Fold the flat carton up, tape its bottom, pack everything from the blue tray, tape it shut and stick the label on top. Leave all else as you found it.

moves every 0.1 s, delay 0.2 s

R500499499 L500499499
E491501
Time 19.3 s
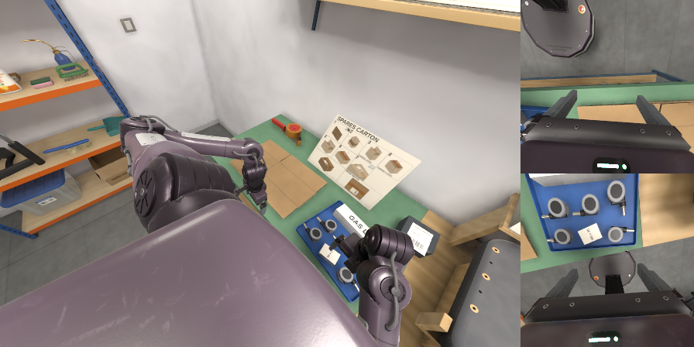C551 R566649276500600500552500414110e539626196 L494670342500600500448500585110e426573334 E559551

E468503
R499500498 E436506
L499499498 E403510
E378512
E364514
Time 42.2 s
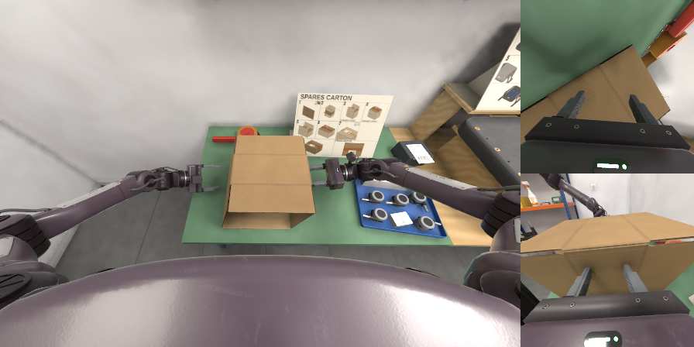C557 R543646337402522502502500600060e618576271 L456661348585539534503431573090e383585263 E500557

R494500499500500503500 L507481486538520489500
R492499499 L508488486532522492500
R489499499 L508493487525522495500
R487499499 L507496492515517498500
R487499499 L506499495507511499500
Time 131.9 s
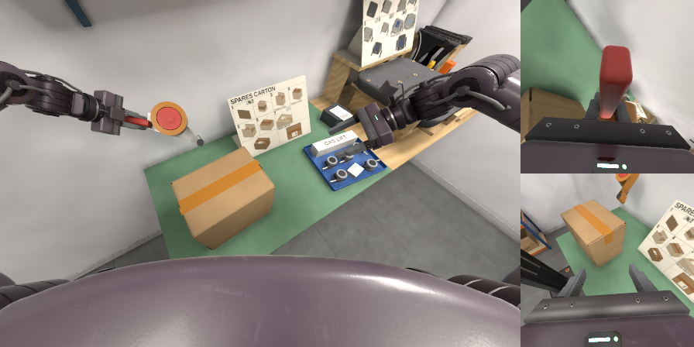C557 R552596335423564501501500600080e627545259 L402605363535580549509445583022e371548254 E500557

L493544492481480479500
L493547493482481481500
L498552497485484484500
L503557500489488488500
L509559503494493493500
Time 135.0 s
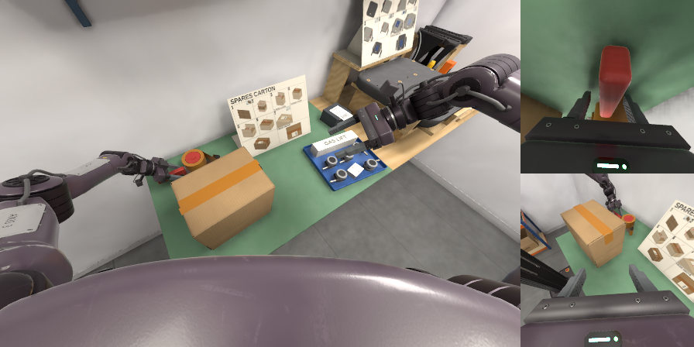C557 R552595335423564501501500600080e627545259 L404680364555577533449500586060e392579281 E500557

L489472492
L483457490501499500500e475469483
L483446488
L486440487
L492438487500502499520
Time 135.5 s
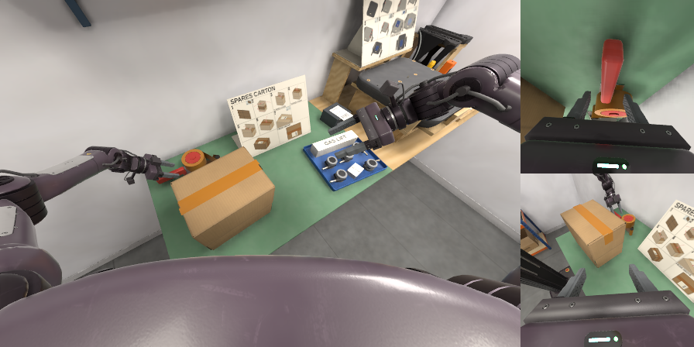C557 R552596335423564501501500600080e627545258 L400669362555577534448499586060e384570275 E500557

L505439482500507497500
L519443475500511496500
L529448470501514495500
L535451466501517495500
L537452464501518494500
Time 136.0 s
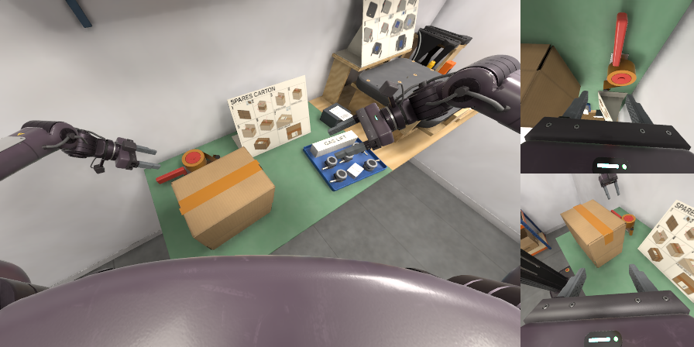C557 R552596335423564501501500600080e627545259 L399637353559575530455500589077e373555261 E500557

L537453464501517494500
L536455465501517494500
L533458468501516495500
L526467474501513496500
L518477482500509496500
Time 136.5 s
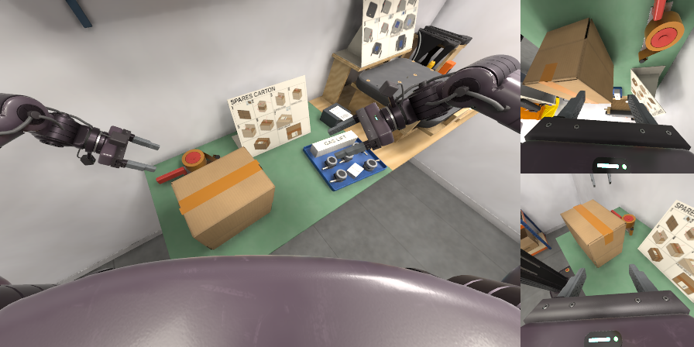C557 R552596335423564501501500600080e627545259 L418611334573568511485500599080e370550250 E500557

L510487490500505498500
L504495496500502499500
hold
hold
B500498503
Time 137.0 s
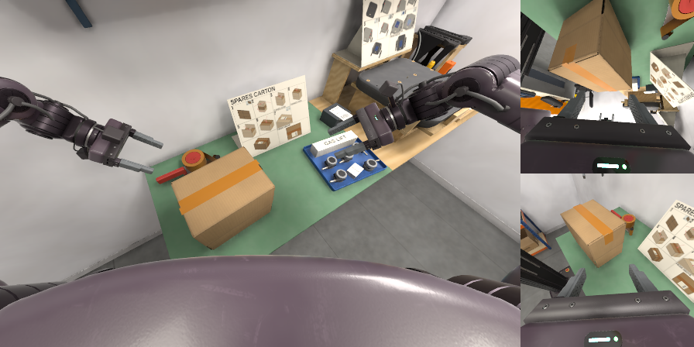C557 R552596335423564501501500600080e627545259 L426601326577564501499500600080e369549248 E500557

B501492512
B502485526
B504477539
B505470550
B506464559
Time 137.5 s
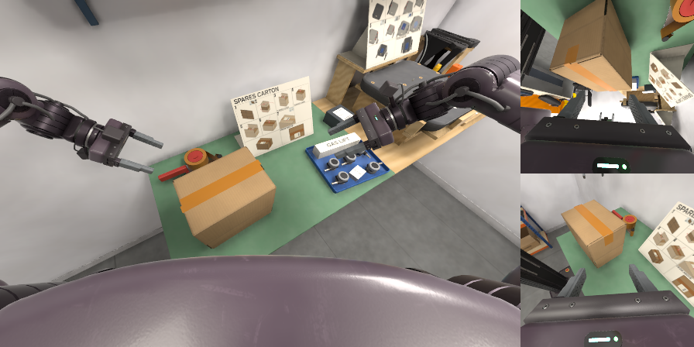C557 R553596335424564501501500600080e628545259 L427601326577564501499500600080e371549249 E500557

B507461566
B508458571
B509457573
B509457572
B508460569
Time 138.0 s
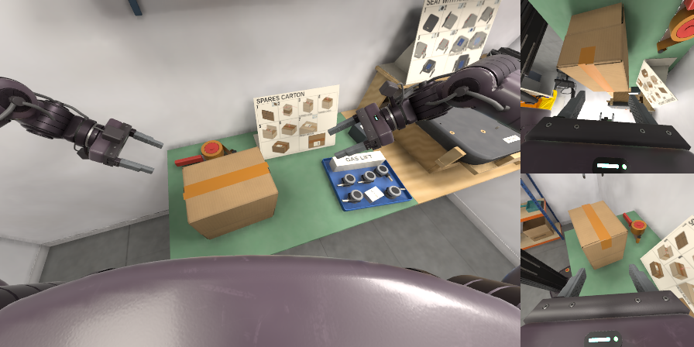C557 R552596335423564501501500600080e627545260 L426601326577564501499500600080e370549249 E500557

B507463563
B506468555
B504474545
L498500499 B503480533
B502488520
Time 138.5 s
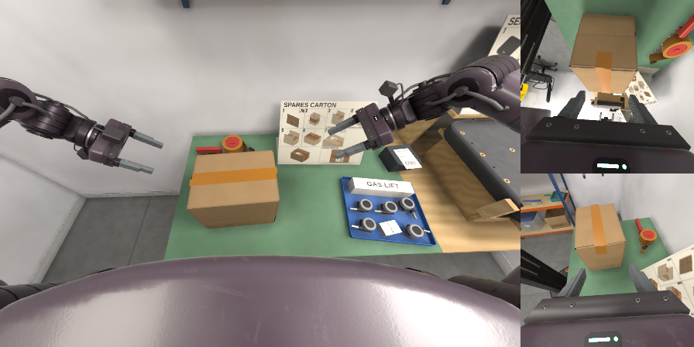C557 R552596335423564501501500600080e627545259 L426601326577564501499500600080e369549248 E500557

hold
hold
hold
hold
hold
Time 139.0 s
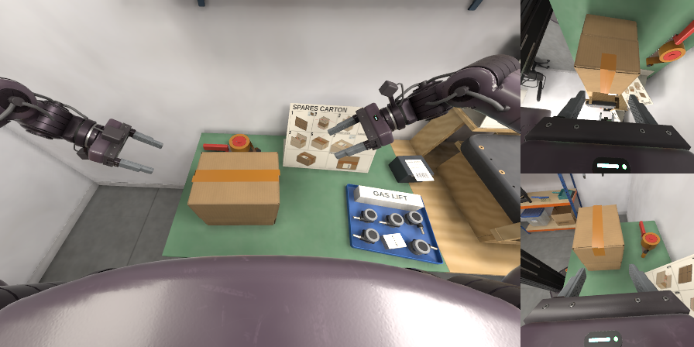C557 R552596335423564501501500600080e627545259 L426601326577564501499500600080e369549248 E500557

hold
R495510496500500502500 L503509499500500498500
R486522493500500504500 L505521499500500496500
R479534491500500506500 L507532499500500494500
R474543489500500507500 L509540500500500492500
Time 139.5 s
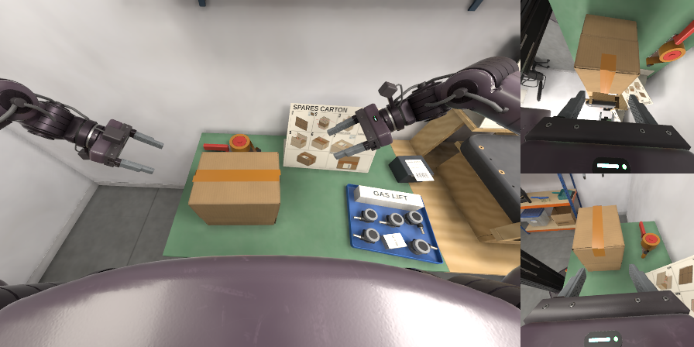C557 R551598335423563501501500600080e627545259 L426602326578563501499500600080e369550248 E500557

R472548488500500508500 L511545500500501491500
R471550487500500509500 L512548500501501489500
R472551489500500512500 L514549500501500487500
R473551491501500514500e488526522 L515547500500499486500
R476549493501500516500e484532524 L515542499500499485500
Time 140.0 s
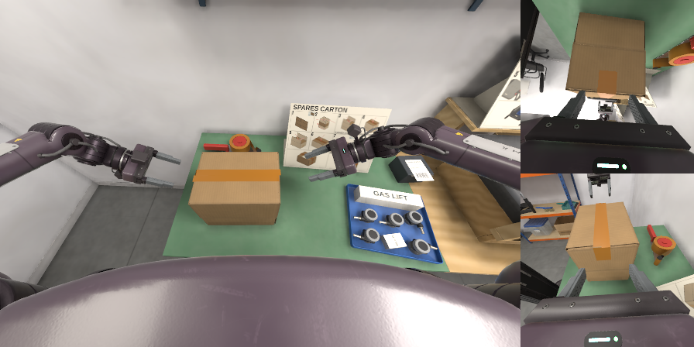C557 R537621329415552500500501600080e626553262 L432625326587550499501500600080e371555254 E500557

R479545495500501517500e481539521 L514537499501500485500
R485536497500501515500 L512528499501500488500
R490524498501500511500 L509519498500499492500
R495512498501500506500 L505509498500499496500
hold
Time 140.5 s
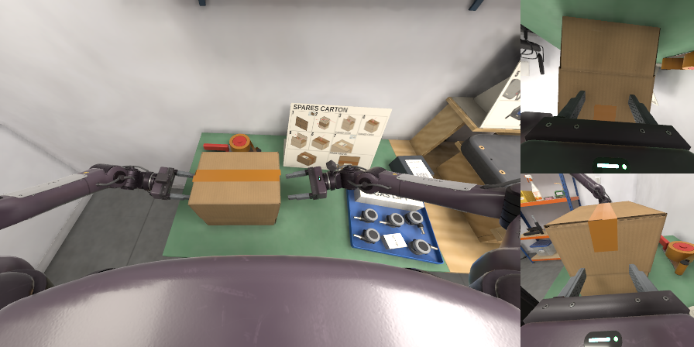C557 R525646326403526500500501600080e618571272 L440647326597525499501500600080e377570264 E500557

R500499499500501500500 L500499499
L500500499500500500500
hold
hold
hold
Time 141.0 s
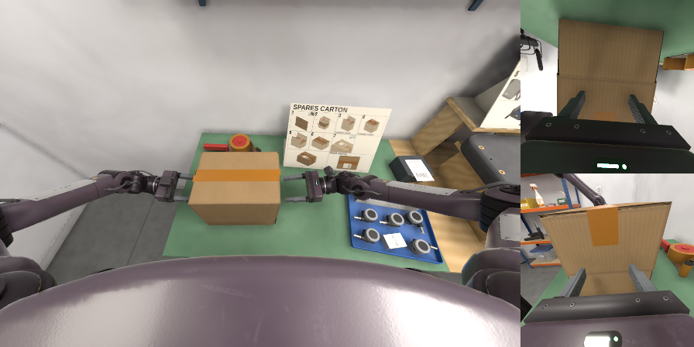C557 R523650326402521500500500600080e616575274 L441649326598521500500500600080e378573265 E500557

hold
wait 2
R494499499 L505499499
R488499499 L510498500
R488499498 L510499499
R491499499 L508499499
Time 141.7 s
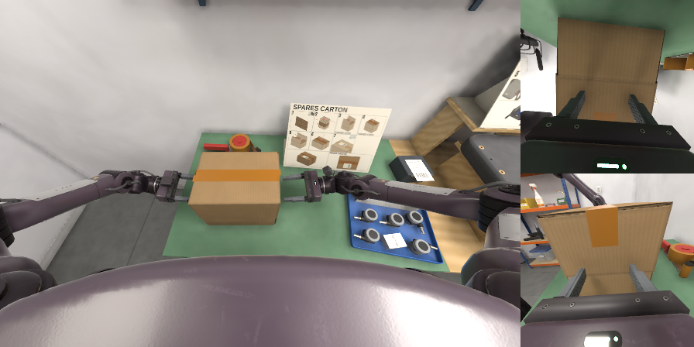C557 R521649326402521500500500600080e616575274 L442649326598521500500500600080e378573265 E500557

R494499499 L507499499
R496500499 L506499499
R495500498 L507499499
R493499497 L508498500
R493492496 L507491500
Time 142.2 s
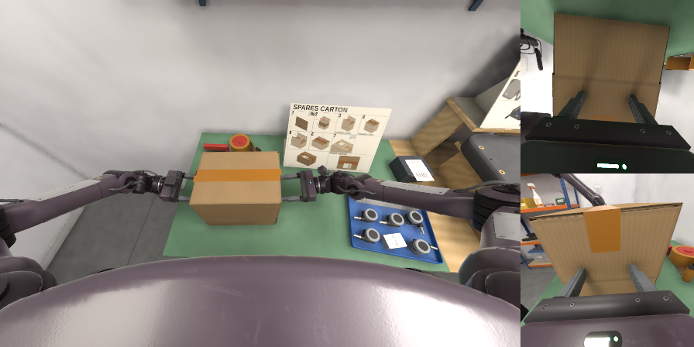C557 R518649327402521501501500600080e615576275 L445649326598521499501500600081e379573265 E500557

R493484496 L507483500
R494479496502498501500 L508480500502499499500
R495480496504498501500 L508481500504499499500
R495481496508498500500 L509482500508499500500
R496482497512498500500 L510482501513499500500
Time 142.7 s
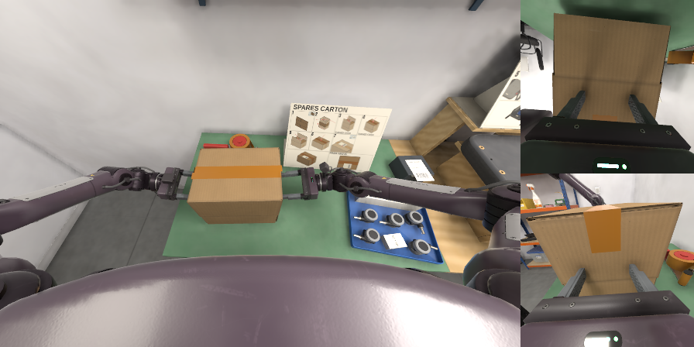C557 R518643327402521502501498600080e617574273 L445643326598521499501499600081e377571263 E500557

R497486496515498501500 L511486500516499499500
R498491495518498502500 L512490500518499498500
R499494496521498502500 L513494500521499498500
R499497496524498502500e499499502 L513497500525500497500
R500498496528497503500 L514498500529501496500
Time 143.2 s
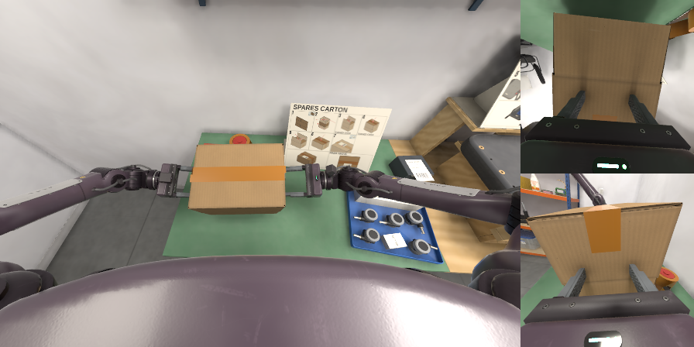C557 R520637327402519508502471596080e620570270 L447637326598520505501471596081e374567258 E500557

R501499496532496503500 L516498500533501496500
R502500496537495503500 L517498500537502495500
R503499495540493504500 L518497499540504495500e508512513
R504500496543491503500 L519497499543506495500
R505500497545490502500 L519497500545508495500
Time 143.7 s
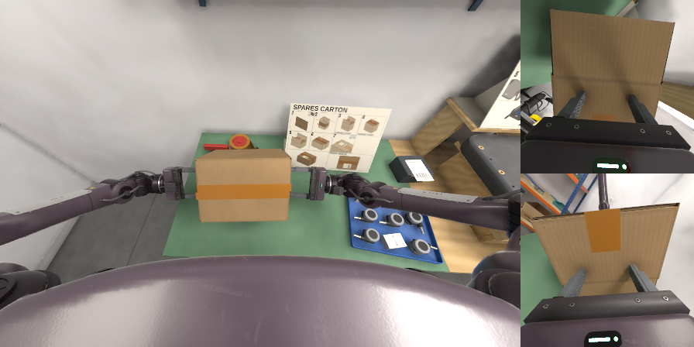C557 R524637327401508512501421562080e620571268 L452637327599509509501421562081e375571258 E500557

R505501497547489501500 L519499499546510496500
R505503497548489499500 L519500499547510498500
R506504497547490497500e489492521 L519501499548510500500
R506505497546491495500 L519501498547510501500
R506505498544493494500 L518502498544508502500
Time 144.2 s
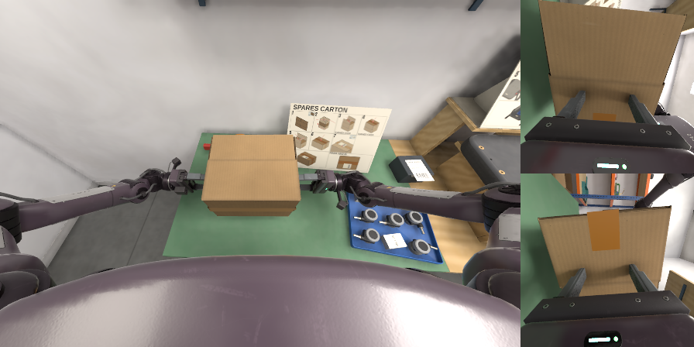C557 R530637326400500497501402479080e616574273 L458638327600502495501402479081e380574267 E500557

R505506499542495494500e498483511 L518503497541507503500
R504505499538496494500e502484504 L517503497538505503500
R503505499534498494500e504485500 L516503497534504502500
R501506499530499495500e504489498 L514504497530503502500e503495506
R500507499527500496500e503495497 L513505497526503501500e500500501
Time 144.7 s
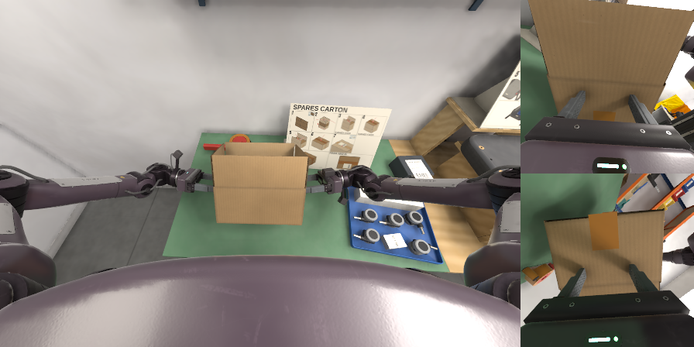C557 R536641325401513492500446416080e615567278 L463641327598515491500446416080e384567277 E500557

R499509499523500497500e502500498 L512508497523502501500e502505501
R499511500520501498500e500505498 L512510497519502500500e503508502
R498514500517501499500e498509499 L511513497516502500500e505511503
R497516500514501499500e496513500 L511516497514501500500
R496520499509501499500e494517501 L510520496509501500500
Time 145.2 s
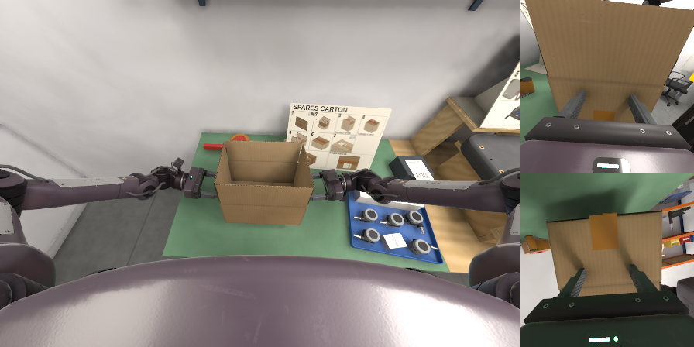C557 R539646325402520498499488401080e618565276 L467646327598521497499487401080e383566278 E500557

R495522499505501500500e491520504 L508522497505501499500
R494519500 L508519497
R493514500501501500500 L507514497
R493507500 L507506497
L507501497
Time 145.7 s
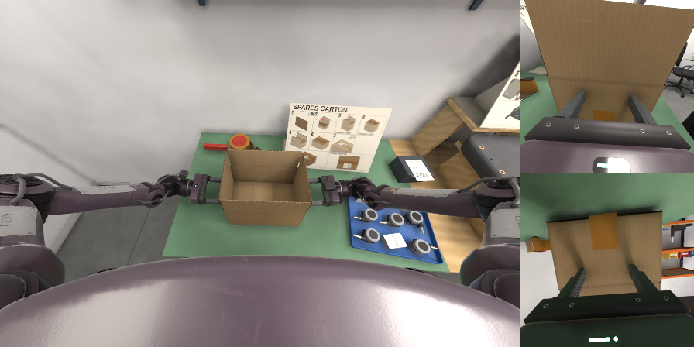C557 R540657325402521500499499400080e615573276 L468657327598521499500499400080e387574279 E500557

hold
L507499497500502500500
hold
hold
R505492499 L501496498
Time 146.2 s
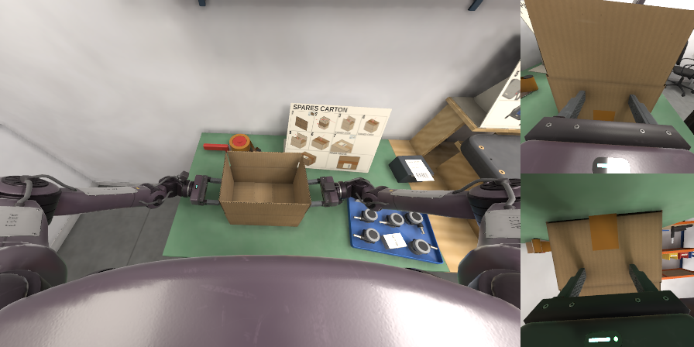C557 R540658325402521500499500400080e614575277 L467659327598521499499500400081e388576279 E500557

R518484499499503500500 L493493499
R535478499495506498500 L481490501
R544475498489508496500 L474488501499501500530
R541480499481511494500e520475472 L473484502494498502500
R533488501474514493500e517481470 L475481504489494503500
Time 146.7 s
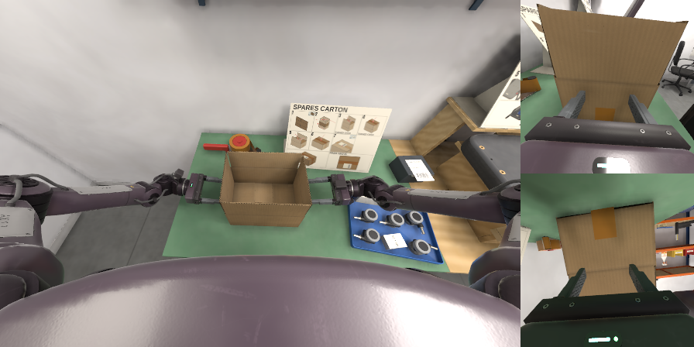C557 R551651325403523505493494400080e619569272 L462655327598521498498500400080e386574278 E500557

R529491502471515492500e512485476 L483481503486490504500
R528492501471515492500e509486479 L491484503483489505500
R528492500471515491500 L496484503482489505500e487483483
R529493500471515491500 L497485503482488505500
R528493500472515491500 L496486502483488505500
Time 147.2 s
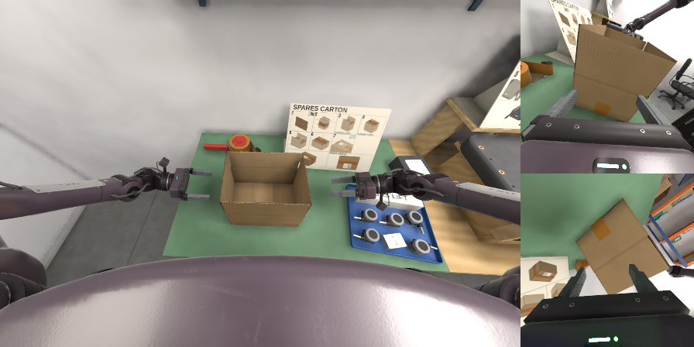C557 R569645326410542515464450421080e628558257 L453646330596528507514475404110e379564271 E500557

R529493500472516491500 L495487502483488505500e491491482
R530493500473518492500 L495487502482488505500
R531494500474519492494 L496487501482489505500
R532495500476521491500 L496487502482489505500
R533497501477523491500 L496488502482488505500
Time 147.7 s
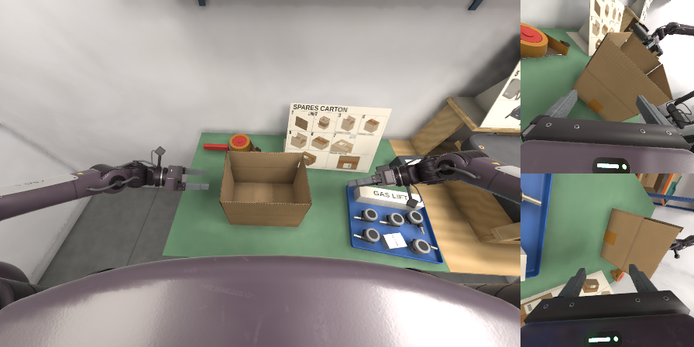C557 R585641327423563514436428472080e630553251 L451639331589542516539447424110e373557261 E500557

R533498501479525491500 L495488501483488505500
R532499501482526490500 L495488501483489505500
R532501500485527489500 L496487501482489505500
R531502500486528489500 L496487500482488505500
R530502501488529489500 L495488500483488505500
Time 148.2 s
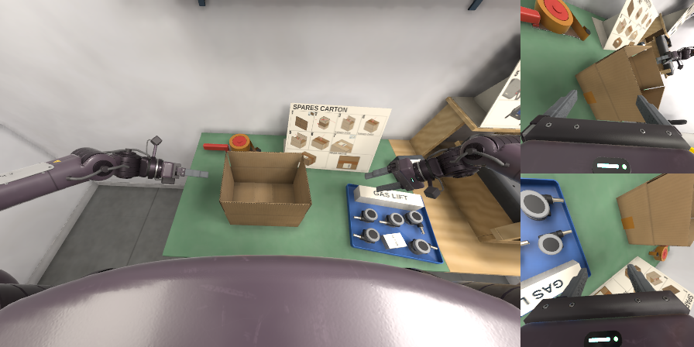C557 R604640327443581517427441534074e630551247 L448632333580556519558431457110e371553255 E500557

R529503500489529488500 L495488500483489505500
R529503500489530487500 L495487500482489505500
R529504499490530487500 L496486500482489505500
R529503499490529488500 L496487500482488506500
R529503498489529488500 L495486500482488505500
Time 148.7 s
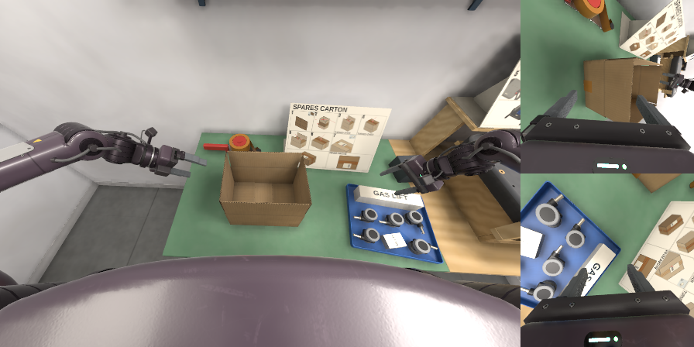C557 R621642328474594521451469581074e631551243 L446625333570570514571429496110e371551254 E500557

R530502497489530488500e496496522 L495485500483489505500
R530503497490530488500 L495486499483490505500
R529507497490528488500 L496487499486491504500
R526513496491524489500 L497489499488492503500
R517518497494515493500e492501528 L497490499491494503500
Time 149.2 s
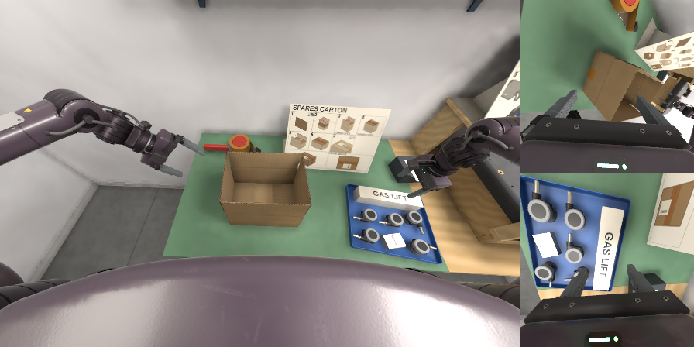C557 R638646327505600506500494600074e629551251 L443619333561579504574442534110e372547261 E500557

R507521497497506497500e492502518 L498493499493496502500
R501513499500502499500e496502510 L499496498496498501500
L499498498
hold
hold
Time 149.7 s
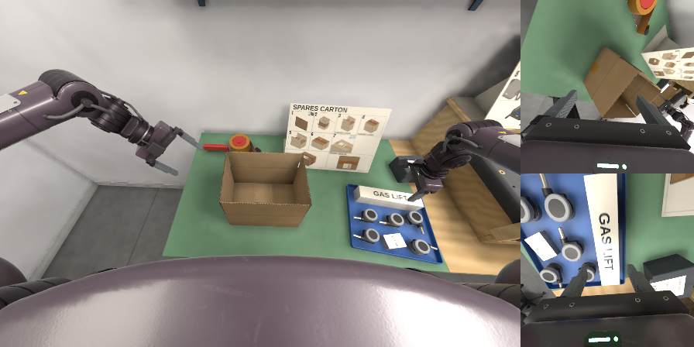C557 R644654326513599497520500598074e626552262 L442615333557582498572450548110e374545264 E500557

hold
hold
L499500499
R498499499 L498501499
hold
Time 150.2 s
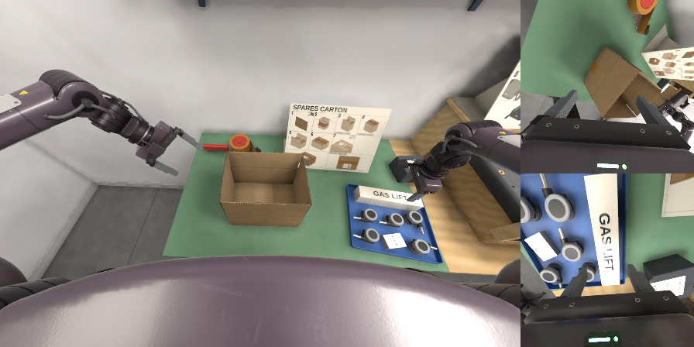C557 R644654326513599497519500598074e626552262 L442615333557582498573450548110e374545264 E500557

hold
hold
R496509500
R493521502
R491528503
R491530503
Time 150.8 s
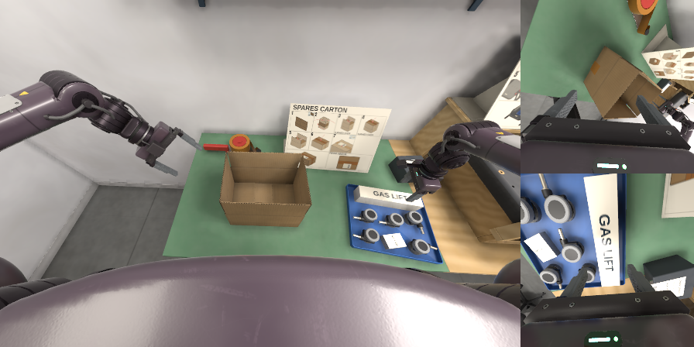C557 R643656326513599497519500598074e626552263 L442615333557582498573450548110e374545265 E500557

R493527502
R496523500501499500500
R499520499
R500517498
R499510499
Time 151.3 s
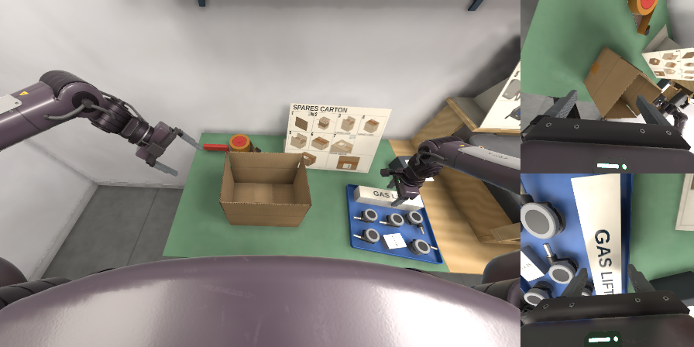C557 R640671328513599497519500598074e622558270 L442615333557582498573450548110e374545264 E500557

hold
hold
R500498499500500500460
R500498499500500500460
R499499499500500500460
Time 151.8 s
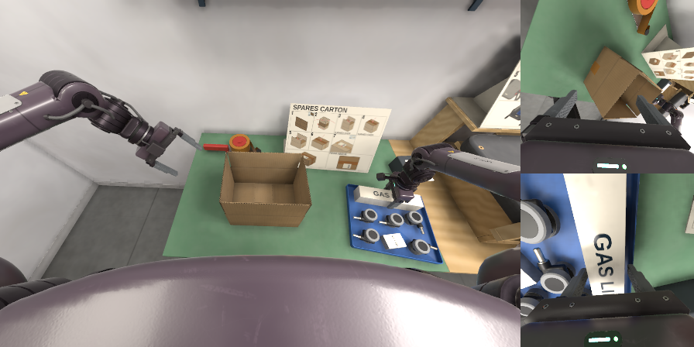C557 R640676328513599498518500598074e621561271 L442615333557582498573450548110e374545264 E500557

hold
R499499499500500500460
R500499500500500500490
R500499500500500500490
R500499500500500500490
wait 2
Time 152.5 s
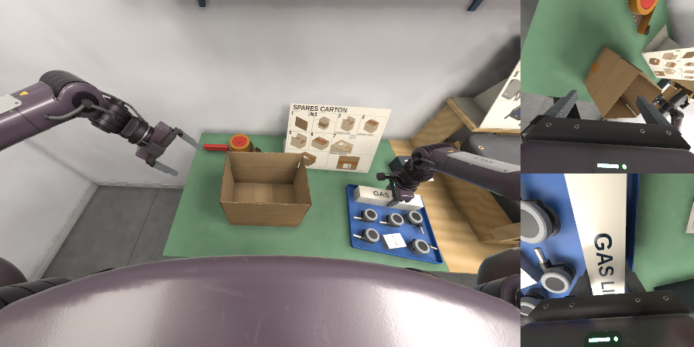C557 R640676328513599497519500598055e621561272 L442615333557582498573450548110e374545264 E500557

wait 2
R500485500
R499471500500498499500
R495458501502491499500
R490450500503483499500
R487449501504475499500
R484453502505469499500
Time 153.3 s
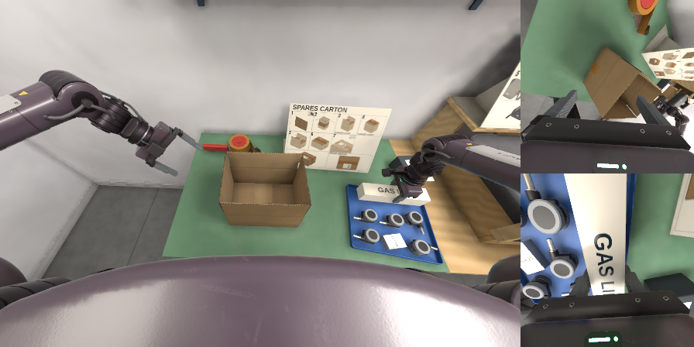C557 R638664328515599500508499600055e623556266 L442615333557582498573450548110e374545263 E500557

R481458503505467498500
R478461504504467497500 L499500500
R474466504503467496500
R471471503503467495500
R470476502503467494500
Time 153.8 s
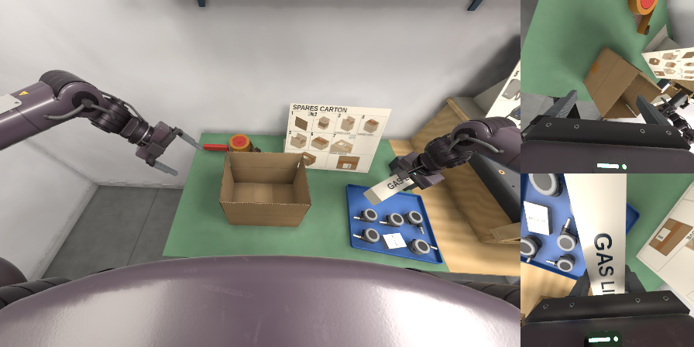C557 R628641330514598517449492586055e629550249 L442615334557582498573450548110e374545264 E500557

R470479503502467493500
R471480503502467493500
R471481503502467493500
R471481502502467493500
R471481501502467493500
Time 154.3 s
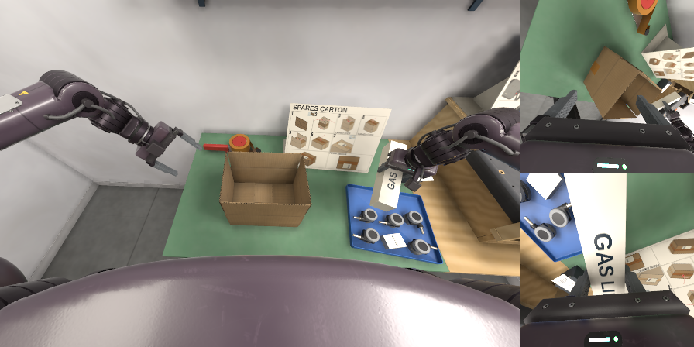C557 R613630332511595530407499536055e630550244 L442615333557582498573450548110e374545264 E500557

R471481501503467494500
R471481501503468494500
R471480502502468493500
R468480502502467493500
R464480502503467493500e498492514 Le501500502
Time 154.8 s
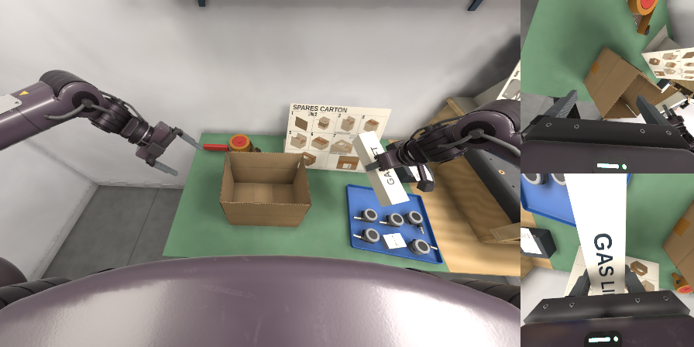C557 R597621334501592538404512473055e631550242 L442615333557582498573450548110e374545264 E500557

R458482500503468492500e496490520
R448484501502471493500e493486531
R439489500501475493500e488483543 Le502497503
R435492502502480494500e482480550
R434496501502484495500e475481554
